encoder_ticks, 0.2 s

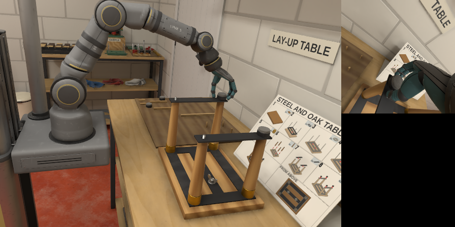R joints 1 21 2 87 -17 38 27, 592 -16 257, -2 0 -100, 96 -28 -2, 41, tips 13 12 105, 20 65 105, 5 66 105. Torso joints 583. Base. Camera 119 -835 571, 30 87 -40, 95 -29 9
2061,2290,2066,3043,1855,2479,2350,41,13,12,105,20,65,105,5,66,105,583,0,0,2048

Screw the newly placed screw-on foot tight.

2367,2344,2347,2998,2122,2498,1706,41,13,12,105,20,65,105,5,66,105,583,0,0,2048
